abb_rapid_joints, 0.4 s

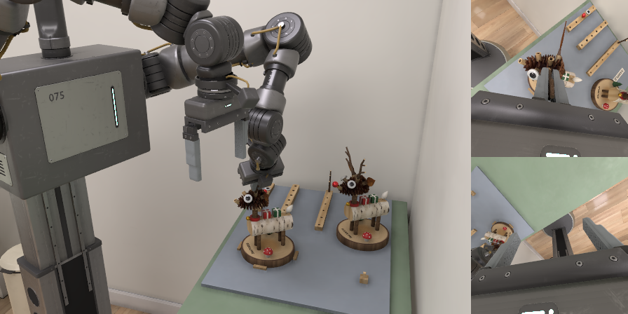R joints 142 -10 -137 83 -35 57 -170, 527 3 1353, 0 0 -100, 0 -100 0, 110. L joints 111 25 -141 121 -74 23 140, 339 365 1109, -46 41 -79, 54 83 12, 6. Torso joints 920. Base. Camera 1010 -536 1662, -59 71 -38, 78 63 -2
T_ROB_R: MoveAbsJ [142.0,-10.4,-136.9,83.0,-35.3,56.8,-169.8], vmax, fine, tool0;
T_ROB_R: g_MoveTo 110.0;
T_ROB_L: MoveAbsJ [110.7,25.3,-141.1,120.9,-73.8,22.9,139.7], vmax, fine, tool0;
T_ROB_L: g_MoveTo 6.3;
Set_torso [920.1];
Set_base [0.0,0.0,0.0];

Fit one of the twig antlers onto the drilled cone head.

T_ROB_L: MoveAbsJ [110.7,25.2,-141.1,121.1,-73.9,22.6,139.5], vmax, fine, tool0;
T_ROB_L: g_MoveTo 20.3;
